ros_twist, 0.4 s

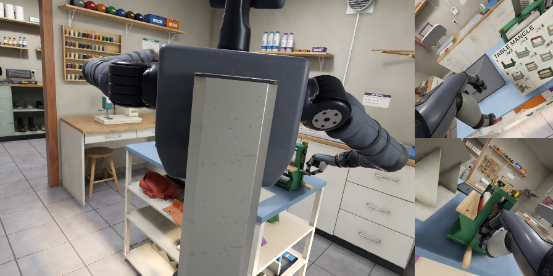R 589 -446 96, 27 36 -89, 69 58 44, 0, tips 15 43 122, 25 50 126, 5 49 123, -10 42 60, -22 40 54. L 679 234 341, 0 0 -100, -71 71 0, 56, tips 15 -11 124, 23 -83 125, 7 -83 125, -10 -40 66, -21 -39 60. Base. Camera -560 34 499, 97 0 -24, 3 -99 10

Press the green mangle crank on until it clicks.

right_twist: {linear: {x: 0.025, y: 0.024, z: 0.000}, angular: {x: 0.00, y: 0.00, z: 0.01}}
right_gripper: {position: 0.000}
right_thumb: {thumb_x: 0.000, thumb_y: 0.000, thumb_z: 0.000}
right_index: {index_x: 0.000, index_y: 0.000, index_z: 0.000}
right_middle: {middle_x: -0.001, middle_y: 0.003, middle_z: 0.000}
right_ring: {ring_x: 0.000, ring_y: -0.001, ring_z: 0.003}
right_little: {little_x: 0.000, little_y: 0.000, little_z: 0.000}
left_twist: {linear: {x: 0.000, y: 0.000, z: 0.000}, angular: {x: 0.00, y: 0.00, z: 0.00}}
left_gripper: {position: 0.056}
left_thumb: {thumb_x: 0.000, thumb_y: 0.000, thumb_z: 0.000}
left_index: {index_x: 0.000, index_y: 0.000, index_z: 0.000}
left_middle: {middle_x: 0.000, middle_y: 0.000, middle_z: 0.000}
left_ring: {ring_x: 0.000, ring_y: 0.000, ring_z: 0.000}
left_little: {little_x: 0.000, little_y: 0.000, little_z: 0.000}
cmd_vel: {linear: {x: -0.001, y: 0.000}, angular: {z: -0.004}}
